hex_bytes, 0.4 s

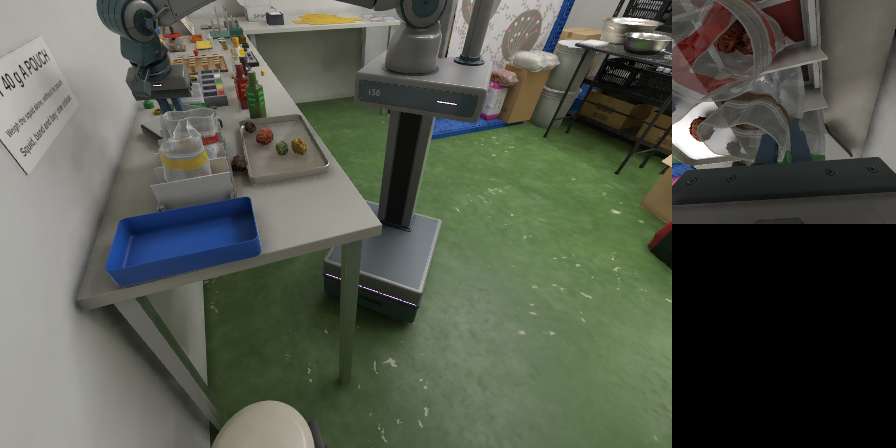R -371 292 704, -6 95 31, -98 1 -21, 13. Base. Camera 1236, 0 66 75, 100 0 0

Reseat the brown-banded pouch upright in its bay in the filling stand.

7F98057EA84B7F37E7E21800800800
